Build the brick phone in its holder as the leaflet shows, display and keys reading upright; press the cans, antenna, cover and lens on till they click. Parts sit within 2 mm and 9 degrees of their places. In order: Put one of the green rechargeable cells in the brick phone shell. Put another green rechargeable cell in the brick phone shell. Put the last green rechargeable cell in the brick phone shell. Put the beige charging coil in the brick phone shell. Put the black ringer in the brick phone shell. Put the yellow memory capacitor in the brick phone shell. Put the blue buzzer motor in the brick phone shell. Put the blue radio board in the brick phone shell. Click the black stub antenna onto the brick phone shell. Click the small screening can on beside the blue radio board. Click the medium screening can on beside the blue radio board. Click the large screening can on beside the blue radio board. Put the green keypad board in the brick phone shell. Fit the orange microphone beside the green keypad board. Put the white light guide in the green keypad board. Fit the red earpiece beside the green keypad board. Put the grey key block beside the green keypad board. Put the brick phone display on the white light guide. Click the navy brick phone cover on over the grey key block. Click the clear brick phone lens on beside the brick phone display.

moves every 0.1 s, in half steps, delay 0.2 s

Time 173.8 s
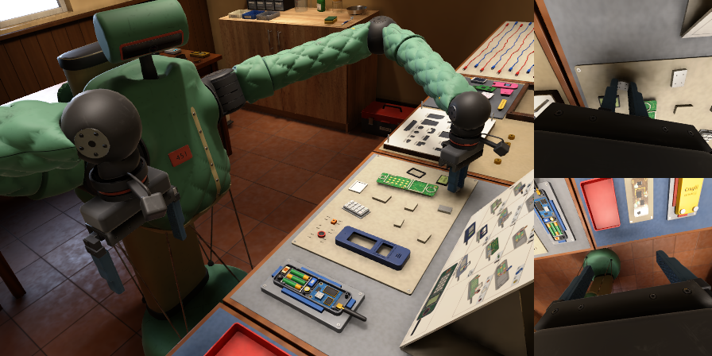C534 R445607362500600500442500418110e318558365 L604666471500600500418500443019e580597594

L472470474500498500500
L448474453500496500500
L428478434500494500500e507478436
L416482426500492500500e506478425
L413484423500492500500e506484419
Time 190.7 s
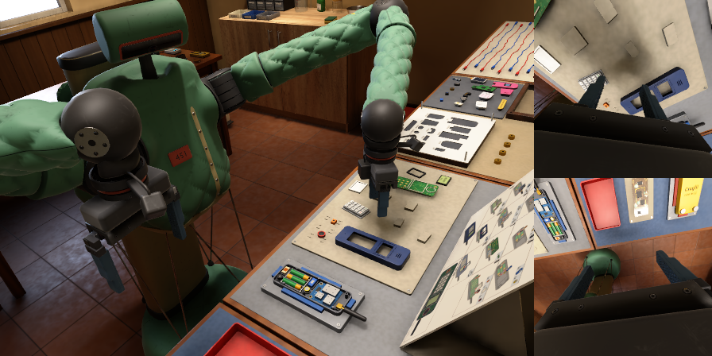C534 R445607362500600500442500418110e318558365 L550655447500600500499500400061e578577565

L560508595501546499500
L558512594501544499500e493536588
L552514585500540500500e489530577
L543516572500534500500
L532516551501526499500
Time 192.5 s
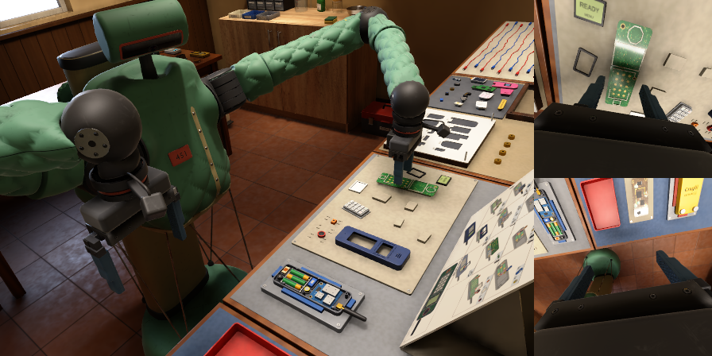C534 R445607362500600500442500418110e319558365 L574661482500600500442500418061e576592607

L500528503
L499516501
L499506501
hold
hold
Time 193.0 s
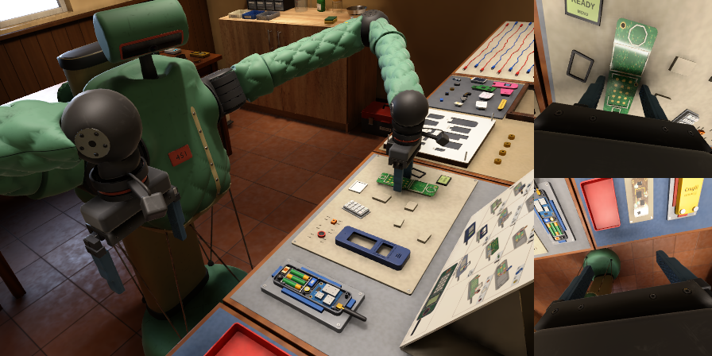C534 R445607362500600500442500418110e318558365 L574667482500600500442500418061e577595607

L500498503500500500487
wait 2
L499498501500500500496
hold
L500492503e501492490
L500484503
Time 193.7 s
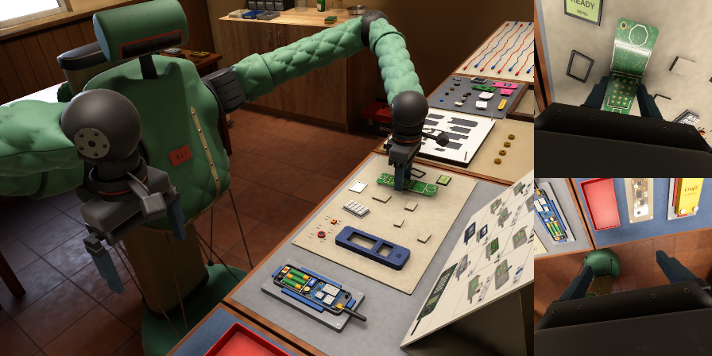C534 R445607362500600500442500418110e318558365 L574667482500600500442500418051e577595607

L499472501
L496468499
L484470482
L466474461
L445478436e515472424
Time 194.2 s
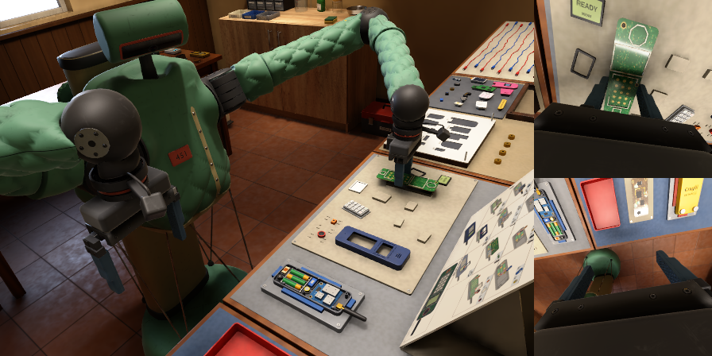C534 R445607362500600500442500418110e318558365 L573663481500600500442500418051e576592607

L431482421500502500500e515470403
L425484413e515476395
L424486412e512480389
L422488413e508480388
L424492414497502500500e502484382
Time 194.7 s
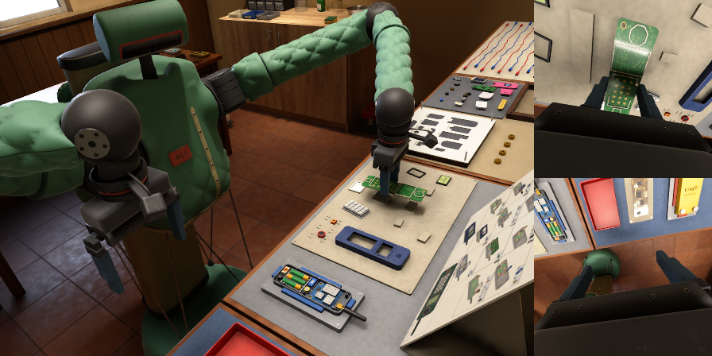C534 R445607362500600500442500418110e319558365 L556657461500600500441500419051e579584581

L425494413e497488384
L427494414499502501500e493492383
L427496414e489494382
L425498413500502500500e485496380
L425500413499502499500e479502381
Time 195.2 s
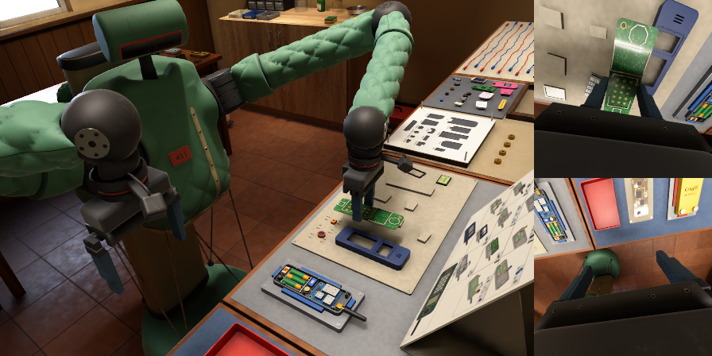C534 R445607362500600500442500418110e319558365 L535656436500600500440500420051e577578550

L424500414e473502384
L425502416e469504388
L430504417499502501500e465508390
L434508424e464510400
L445508439
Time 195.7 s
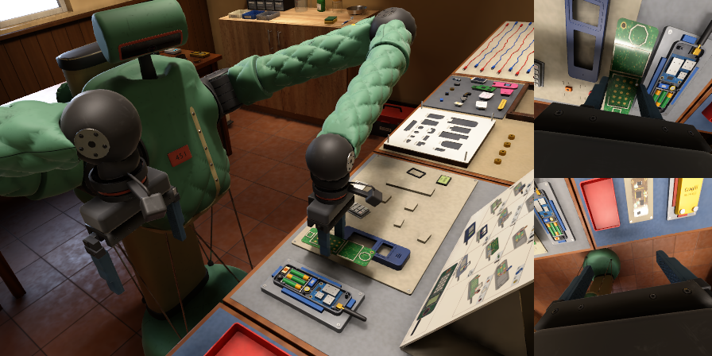C534 R445607362500600500442500418110e319557365 L516657414500600500440500420051e571577525

L458508457
L475508471
L491504489
L497498500499502499500
hold
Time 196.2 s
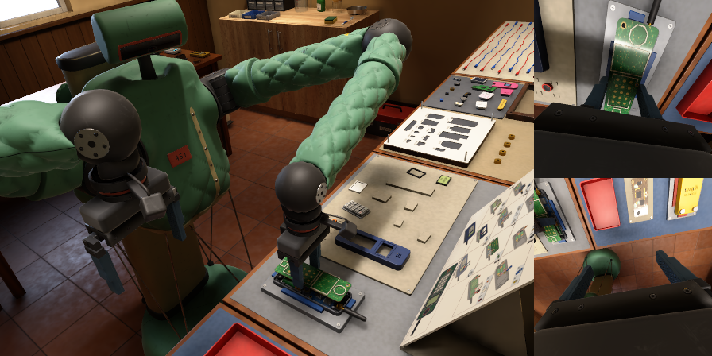C534 R445607362500600500442500418110e319557366 L502660398500600500439500421051e563579506

hold
hold
hold
L500504503
L500510503
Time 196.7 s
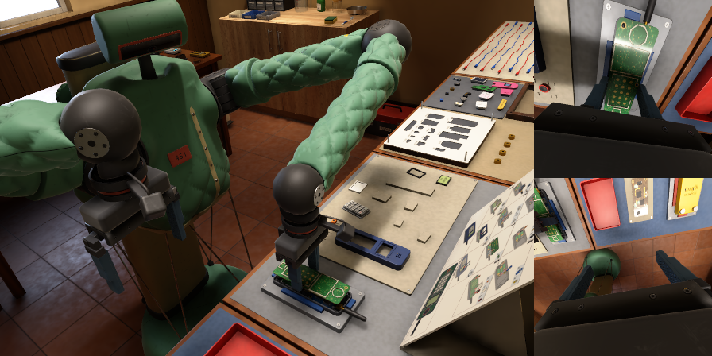C534 R445607362500600500442500418110e319557366 L502660398500600500438500421051e563579506

L499510501499500501500
L499506501
L500506503
L500508503
hold
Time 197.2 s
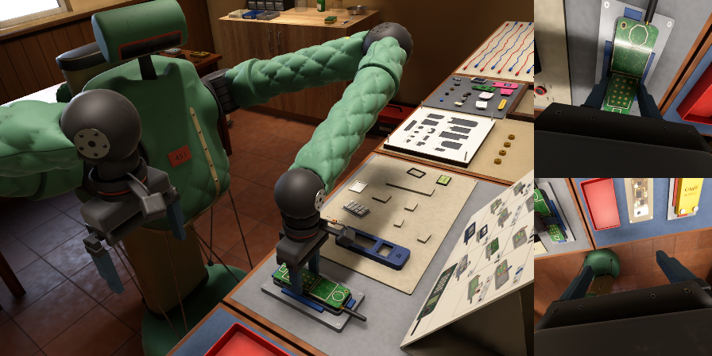C534 R445607362500600500442500418110e319557366 L502663398500600499438499421051e563581505

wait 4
L499498504
hold
hold
hold
L500498503500500500510
L499498501500500500505
hold
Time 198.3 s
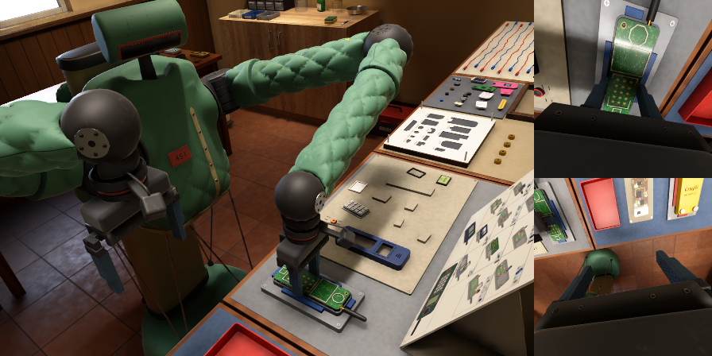C534 R445607362500600500442500418110e319557366 L502664398500600500438499421051e563581505

hold
L500494503
L499490504
L499484504
L500478503
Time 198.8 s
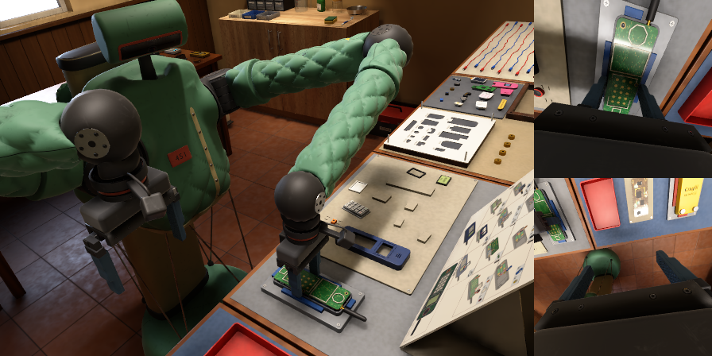C534 R445607362500600500442500418110e319557366 L502663398500600500438499421056e563581505

L505472513500500500468
L513470536
L523470564e519484553
L532474589500502500500e528486577
L540480604e534494593
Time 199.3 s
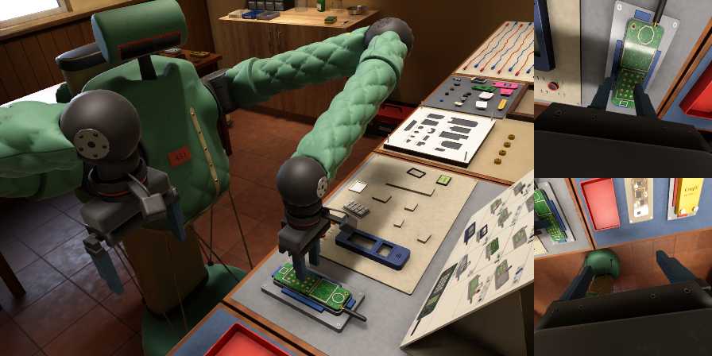C534 R445607362500600500442500418110e319557366 L505657405500600499438499421024e566577514

L542490608e534504599
L542498608e532508602
L540506607503502500500e527514598
L537512599e523518591
L534520585500502500500e518522581
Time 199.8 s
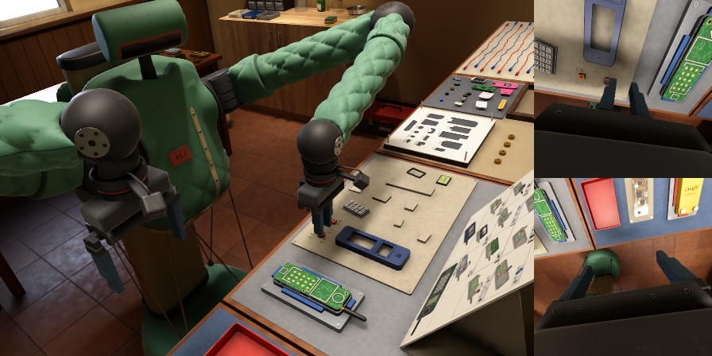C534 R445607362500600500442500418110e319558366 L515655431500600499437499422024e574576537

L526522564
L516522545
L508516524
L502508510
hold
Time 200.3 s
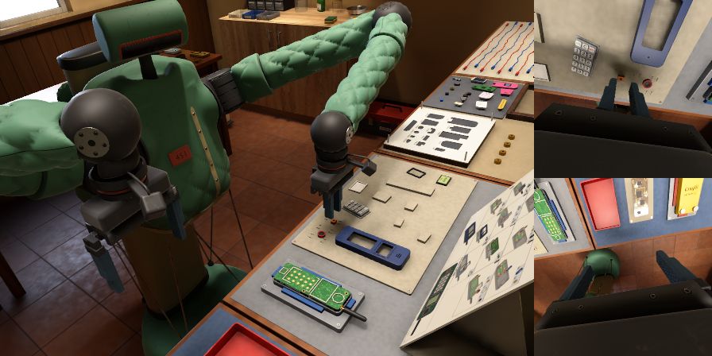C534 R445607362500600500442500418110e319558365 L523661449500600499436499423024e579581559

hold
hold
L499512501
L499528501
L499528501
L500516503
